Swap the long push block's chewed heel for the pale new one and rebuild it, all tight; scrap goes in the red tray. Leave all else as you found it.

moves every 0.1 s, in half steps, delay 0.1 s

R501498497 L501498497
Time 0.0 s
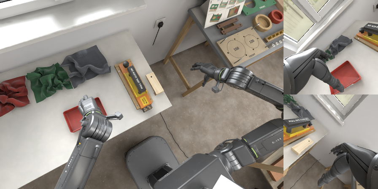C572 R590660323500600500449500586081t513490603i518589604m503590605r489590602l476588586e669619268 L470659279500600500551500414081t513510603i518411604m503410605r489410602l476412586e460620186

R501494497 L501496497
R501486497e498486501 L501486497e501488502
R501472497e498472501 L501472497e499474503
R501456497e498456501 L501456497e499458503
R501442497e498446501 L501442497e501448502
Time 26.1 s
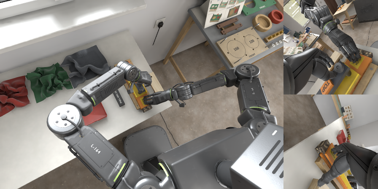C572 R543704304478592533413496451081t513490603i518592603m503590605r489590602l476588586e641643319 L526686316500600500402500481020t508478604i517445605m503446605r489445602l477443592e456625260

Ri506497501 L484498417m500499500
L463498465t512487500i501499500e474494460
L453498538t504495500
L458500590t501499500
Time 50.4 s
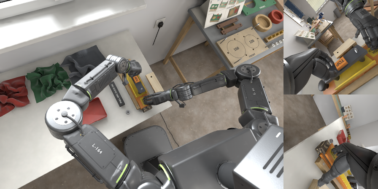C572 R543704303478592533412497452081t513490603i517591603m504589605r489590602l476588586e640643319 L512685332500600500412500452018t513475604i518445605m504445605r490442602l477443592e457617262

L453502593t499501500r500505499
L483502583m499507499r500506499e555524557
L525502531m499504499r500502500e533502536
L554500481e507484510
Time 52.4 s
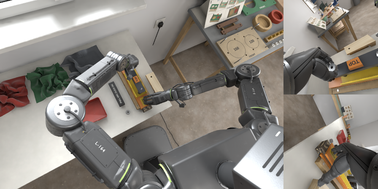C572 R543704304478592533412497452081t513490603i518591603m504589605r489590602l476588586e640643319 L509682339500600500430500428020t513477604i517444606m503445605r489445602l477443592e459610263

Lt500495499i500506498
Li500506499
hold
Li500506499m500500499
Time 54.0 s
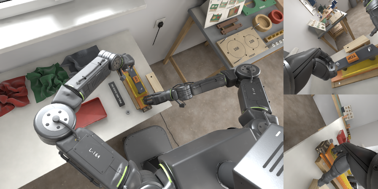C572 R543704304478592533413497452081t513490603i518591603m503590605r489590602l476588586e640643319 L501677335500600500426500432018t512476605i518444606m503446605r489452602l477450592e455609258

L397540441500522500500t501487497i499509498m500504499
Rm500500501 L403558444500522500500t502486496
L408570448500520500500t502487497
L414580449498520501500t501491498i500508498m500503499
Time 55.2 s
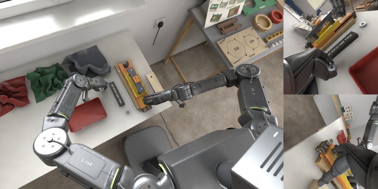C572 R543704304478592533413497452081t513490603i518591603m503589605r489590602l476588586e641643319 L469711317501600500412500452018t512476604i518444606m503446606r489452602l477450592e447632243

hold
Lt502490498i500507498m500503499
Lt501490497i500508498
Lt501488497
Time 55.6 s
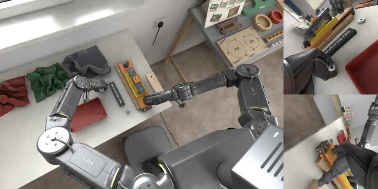C572 R543704304478592533413497452081t513490603i518591603m503590605r489590602l476588586e641643319 L469714317500600500412500453018t512476605i517444606m504446606r489452602l477450592e448635243

Lt501486496i500509498
Lt501489497i500507498
Ri507498500 Lt500496499i500502499m500501499
Ri507498500 Lt500501500i500499500m500499500r500499500l500499500
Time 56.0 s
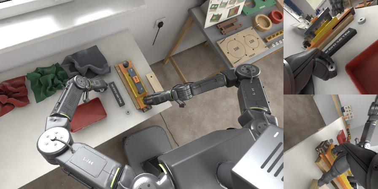C572 R543704304478592533413497452081t513490603i518591603m503590605r489590602l476588586e640643319 L469714317500600500412500452018t512476604i518444606m503446606r489452602l477450592e448635243

Lt500502500i500499500r500498500l500498500
Lt500502500i500498500m500498500r500497500l500497500
Lt500503500i500497500m500497500r500497500l500497500
Ri506497501 Lt501506500i499494500m500493500r500493500l500493500
Lt501513500i499487500m500487500r500484500l500488500
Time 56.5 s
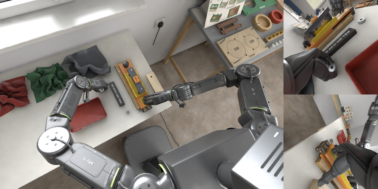C572 R543704304478592533413497452081t513490603i518591603m503590605r489590602l476588586e641643319 L469714317500600500412500453022t511478604i518443605m503444605r489449602l477447592e448635243

Lt501515499i499484499m500484499l499485500
Lt501513499i500486499m500486499r500489500l500489500
Lt501506500
Lt500499500i500502500m500498500
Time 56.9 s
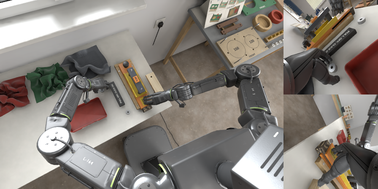C572 R543704304478592533413497452081t513490603i518591603m503590605r489590602l476588586e641643319 L469714317500600500412500453052t513492604i517427605m503428604r489433602l477431592e448635243

Lt500495501i500505501m500501501
Lt500489500i500508501m500504501
Ri507497501 Lt501485499i500509500m500506500
Lt501487499m500506500
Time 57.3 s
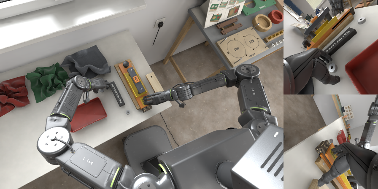C572 R543704304478592533413497452081t513490603i518591603m503590605r489590602l476588586e641643319 L469714317500600500412500452049t513490604i517430605m503427605r489431602l477430592e448635243

Lt500493499i500506500m500506500
Lt499510501i501496500m500501500
Lm500499500
L499486498i501494500
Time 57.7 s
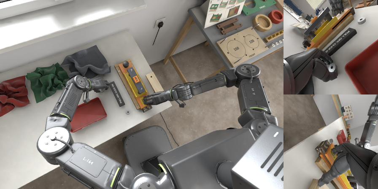C572 R543704304478592533413497452081t513490603i518591603m503590605r489590602l476588586e641643319 L469714317500600500412500452033t513480604i517436605m503433605r489431602l477430592e448635243

L502468499t500506500
L506438501i499500500e489462490
L516414502t500501500e486450490
L538400506500502500500i500501500e488442493
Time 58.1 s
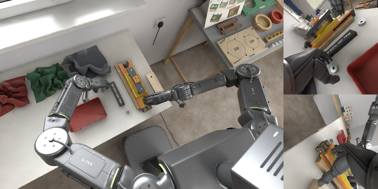C572 R543704304478592533413497452081t513490603i518591603m503590605r489590602l476588586e641643319 L469710317500600500412500452047t513490604i518430605m503431605r489431602l477430592e447633242

L564396510500504500500e493444504
L586400515e499448513
L603406518499506498500e506452524
Ri506497501 L611416520499506498500e512456533
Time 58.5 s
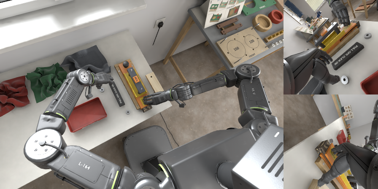C572 R543704304478592533412497452081t513490603i518591603m503590605r489590602l476588586e641643319 L476695318500600500411500454047t513490604i518431605m503431605r489431602l477430592e446624242

L619424520499508498500e521460546
L624440521500508500500e527466556
Re491500504 L630456522500508500500e535468563
L627474522e541478569
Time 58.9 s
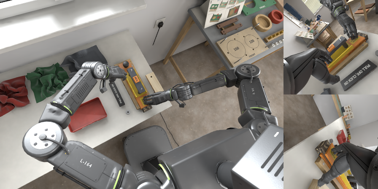C572 R543704304478592533412497452081t513490603i518591603m503590605r489590602l476588586e641643319 L494683322500600500410500457047t513490604i518431605m503431605r489431602l477430592e448617248

L617488521500506500500e542482564
L589500516
L560510508
L534512504501502497500
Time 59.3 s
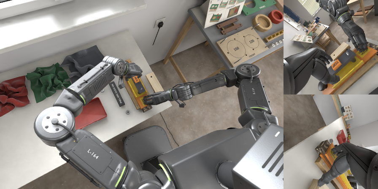C572 R543704304478592533412497452081t513490603i518592603m503590605r489590602l476588586e640643319 L513680325499600500408499460047t513490604i518431605m503431605r489431602l477430592e454613258

hold
hold
Ri506496501 L502502499
Ri506496501
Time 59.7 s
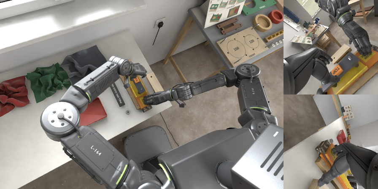C572 R543704304478592533412497452081t513490603i518592603m503590605r489590602l476588586e640643319 L517681326500600500408500461047t513490604i518431605m503431605r489431602l477430592e456614260

Ri506496501
Ri506496501
Ri506496501
Ri506496501 L499502498t500497500i500503500m500502500r500502500l500502500
Ri506496501 L499518498t500496500i500502500m500501500
L498536497500498500500t500498500i500502500m500502500
L498548497t500496500i500502500
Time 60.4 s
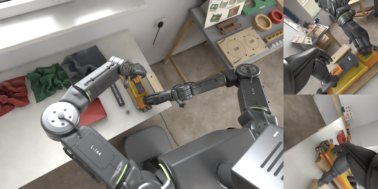C572 R543704304478592533412497452081t513490603i518592603m503590605r489590602l476588586e640643319 L517682326500600500408500461043t513488604i518433605m503433605r489432602l477431592e456615260

L499550496t500492499i500505500m500503500
L501536497t500501500i500501500m500501500
Ri506495501 Lt500503500i500499500
Lm500499500
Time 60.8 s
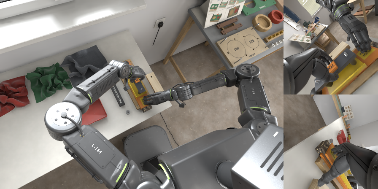C572 R543704304478592533412497452081t513490603i518592603m503590605r489590602l476588586e640643320 L517689326500600500408500460035t513483604i518436605m503435605r489433602l477432592e457619261

hold
hold
Rt500502501i503494502m500496501r500497500l500498501 Lt500497500i500503500m500502500r500503500l500502500
Rt500508501i501489502m500490500r500492500l500494503 Lt500495500i500505500m500505500r500505500l500504500
Rt500512501i500486502m500487500r500488500l500492504 L499500498r500505500
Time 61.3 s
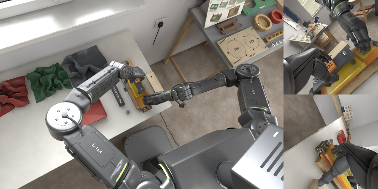C572 R543704304478592533413497452081t513490603i518591603m503589605r489589602l476587586e640643320 L517690326500600500408500460040t513487604i518435605m503434605r489434602l477432592e457620261

Rt500511501m500488500r500488500 Lt500496500i500505500m500504500r500505500l499504500
Ri502482502m500487500r500488500l501494503 Lt500501500i499500500m500504500r500505500l499504500
Rt500505500i502479503m501488500r500488500l501491502 Lm500505500r500505500l500504500
Ri502479503m501495500r500495500l500490502 Lt500495499i500504499m500501500r500504500l500505500
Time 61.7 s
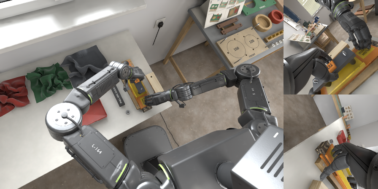C572 R542704303478592533413497451068t513502606i515590602m503575605r490574602l477579590e640643320 L517690325500600500408500460032t513483605i518438606m503439605r489440602l477437592e457620261

Rt500502498i502479503m501495500r500496500l500495500 Lt501483496i500510498m500503498r500503499
Rt500507500l499501499 Lt502473492i500515497m500506498r501505499
Rt500504500l499503498 Lt503471490i500516496m500508497r501506498
Rt500504500l499503498 Ll500501500
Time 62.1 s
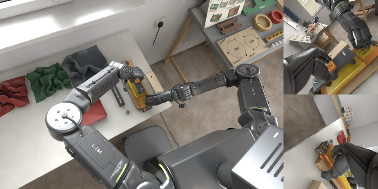C572 R542704303478592533413496451058t513507605i515587603m503568605r490567602l478568594e640643320 L517690325500600500408500460029t513481604i517439605m503440605r489441602l477442592e457620261

Rt500503499l499503498 Li499517495m500509497l500502500
Rt500503500l499503498
Rt500503500i503489503r500501500l499501498 Lr500505499
Rt501512499i503484503m500496500
Rt501522495i502478503m500493499l500500498
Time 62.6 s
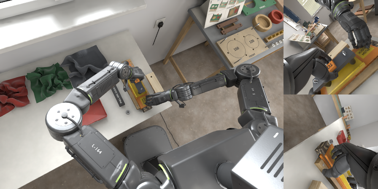C572 R542704303478592533413497451051t513514604i515587603m503567605r490567602l477568593e640643320 L517690325500600500408500460028t513481604i517439605m503440605r489441602l477444592e457620261

Rt502527492i502473502m500491498r500499500l500500499
Rt502520493i502471501
Rt499480504i502479502m500505501
Ri503477501
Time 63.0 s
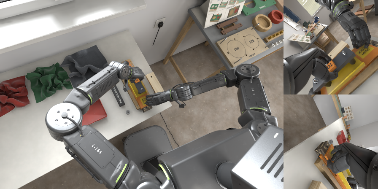C572 R542704303478592533413496451018t515540598i514582604m503558603r490566602l477568591e640643320 L517690325500600500408500460028t513481604i517439605m503440605r489441602l477444592e457620261

Ri504475501 L500498500
Ri504472500 L500484500
R504510507i504469498e491502501 L500466500501498502500e499472498
R506496506i504467497 L502446499t501473490m501508498r500506498
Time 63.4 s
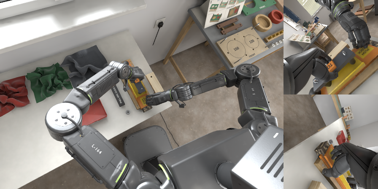C572 R542704303477592533413496451046t513513604i514580604m503565605r490566602l477568591e640643320 L517689325500600500408500460028t513481604i517439605m503440605r489441603l477444592e457620261

R506474506i504468496 L496434498
R502444503i503476496 L477432487
R489414498498500494500i501495500 L449438474
R458420491488500489500i500514504 L417458454500498500500e456484429
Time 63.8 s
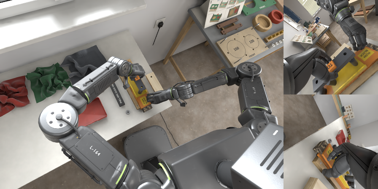C572 R543699304480592534412499452030t513513604i518546601m503565605r490566602l477568591e640641320 L515680325500600500409500459028t513481604i517440605m503440605r489442602l477444592e455614259

R427444491475498483500i500518504 L391480440500496500500e448500410
R412472505466498477500i500514502 L378502432499492498500e449508400
R413486528460498476500i500507500 L372516426499488498500e452518395
R429496549461498478500 L375526422500484500500e459520390
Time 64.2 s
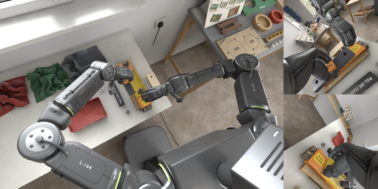C572 R533691304489597521413501451039t513513604i518564605m503565605r490566602l477568591e630633325 L499677317500600501410500457028t513481604i517440605m503440605r489442602l477444592e448613246

R446502557465498483500 L378528420498482501500e465520384
R466512546472500487500 L381530418498480501500e474518388
R482518531481500493500 L380530419498480501500e481518395
R491520515 L380532419498480501500e489516400
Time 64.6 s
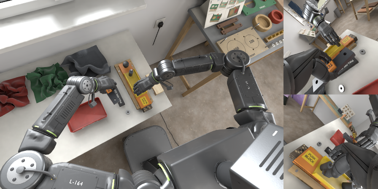C572 R525692311499600503413500450040t513513604i518566605m503565605r490566602l477568591e617631327 L479681305500600500414500448028t513481604i517440605m503440605r489442602l477444592e441616228

L378530420498480501500e495516405
R499508503 L380530419498480501500e499514412
R503502501500500500500 L380530419500478500500e502512420
L380530419501480502500
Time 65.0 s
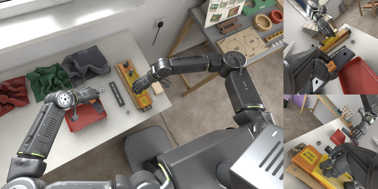C572 R524694313499600500413500450040t513513604i518566605m503565605r490566602l477568591e615633327 L460686292500600500420500439028t513481604i517440605m503440605r489442602l477444592e440618212

L380530419499480503500
L378530420499480503500
R502500499 L378530420498478501500
L379528422500478500500
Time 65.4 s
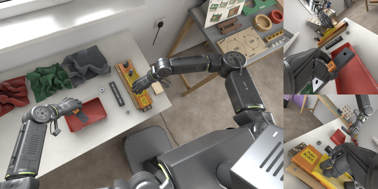C572 R524694313500600500413500450040t513513604i518566605m503565605r490566602l477568591e615633327 L440692280500600500428500431028t513481604i517440605m503440605r489442602l477444592e441620201

L381530420498480501500
L382538422499480503500
L391550428499482503500
L413572445499484503500
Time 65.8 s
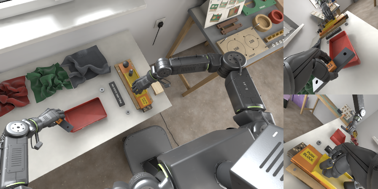C572 R524694313500600500413500450040t513513604i518566605m503565605r490566602l477568591e615633327 L421697268501600500436500423028t513481604i517440605m503440605r489442602l477444592e441621197

L440588460
L469586478
L488572489
L497544495
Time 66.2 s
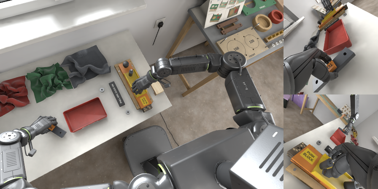C572 R524694313500600500413500450040t513513604i518566605m503565605r490566602l477568591e615633327 L411710262500600500440500420028t513481604i517440605m503440605r489442602l477444592e441625202

L501522497
hold
hold
hold
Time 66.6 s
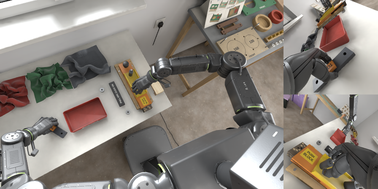C572 R524694313500600500413500450040t513513604i518566605m503565605r490566602l477568591e615633327 L411714262500600500440500420028t513481604i517440605m503440605r489442602l477444592e441628206

R504500499t500503500i500498500m500498500r500497500l500496500 Lt500479494i501513497m500506499r501504499
Rt500509500i500492500m500492500r500491500l500491500 Lt500493498i500504499m500502499r500501500
Rt500512500i500488500m500489500r500488500l500487500 Lt500501500i500499500m500499500r500499500l500499500e502512496
Rt500511500i500489500m500489500r500492500l500495500 L504496499t500501500i499498500r500499500l500498500
Rt500503499i499499500m500499500l500497500 L503482498t500501500i500498500m500498500r500498500l500497500
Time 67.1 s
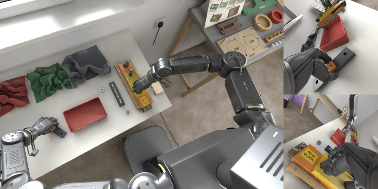C572 R524694313500600500413500450026t513520605i518558605m503558605r490558602l477559592e615633327 L411714262500600500440500420031t513483604i517439605m503440605r489441602l477444592e441628205

Rt500507498i499498499m500500499r500497500l500497500 L503462498t500501500i500498500m500497500r500497500l500497500
Rt501511497i499496499m500499499 L502434499t500506500i500495500m500494500r500493500l500493500
L504414499i500494500r500493500l500490500
Rt500508498m500497500r500498500l500498500 L504414499t500504500i501497500l500491500
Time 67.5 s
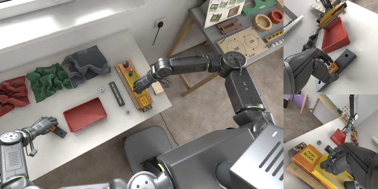C572 R524695313500600500413500450018t513525604i517555605m503556605r490553602l477554592e615633327 L411710262499600500440499420037t513485604i517436605m503436605r489437602l477439592e441627202

R502496499t500505499i500496499 L502426499t500501500
R502482499 L502452499
R502462499m500498499 Lr501500500
R503436501t500507498i500495499m500497499r500498500l500499500
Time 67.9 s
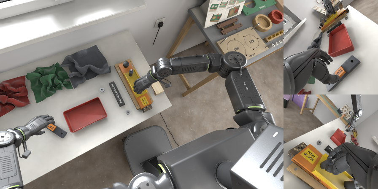C572 R524694313500600500413500450018t513525604i517555605m503555605r490551602l477552592e615633327 L411698262499600500440499420044t513489604i518432605m503433605r489432602l477430592e442623197

R504418499
R504416499 L503496498
R503422498
R502430499e498462504
